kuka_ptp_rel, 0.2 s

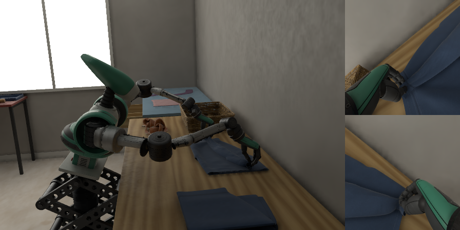R joints 100 28 -70 59 -122 66 -153, 777 -181 815, 1 -1 -100, 100 6 1, 0, tips 15 49 121, 18 60 127, 3 55 124, -12 50 121, -28 52 109. L joints -42 128 56 102 72 -54 61, 644 226 817, 0 1 -100, -100 -5 0, 1, tips 16 -42 122, 19 -60 126, 4 -58 125, -12 -53 122, -27 -55 109. Torso joints 102. Base. Camera 390 -1555 1393, 3 97 -24, 100 -4 -4

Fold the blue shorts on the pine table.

R: PTP_REL {A1 0.24, A2 -0.67, A3 0.04, A4 -1.40, A5 0.20, A6 -0.27, A7 -0.72}
R: SET_thumb({thumb_x -0.7, thumb_y -7.0, thumb_z 4.2})
R: SET_index({index_x -0.6, index_y 4.0, index_z 2.5})
R: SET_middle({middle_x -0.1, middle_y 2.5, middle_z 1.0})
R: SET_ring({ring_x -0.5, ring_y 4.1, ring_z 0.5})
R: SET_little({little_x -0.5, little_y 3.0, little_z 0.5})
L: PTP_REL {A1 -0.26, A2 0.41, A3 0.02, A4 -0.64, A5 0.15, A6 0.25, A7 -0.17}
L: GRIP(0.1)
L: SET_thumb({thumb_x -0.9, thumb_y 6.3, thumb_z 3.6})
L: SET_index({index_x 0.1, index_y -4.3, index_z 1.4})
L: SET_middle({middle_x -0.1, middle_y -2.5, middle_z 0.2})
L: SET_ring({ring_x 0.0, ring_y -1.8, ring_z 0.1})
L: SET_little({little_x -0.5, little_y -2.5, little_z 0.5})
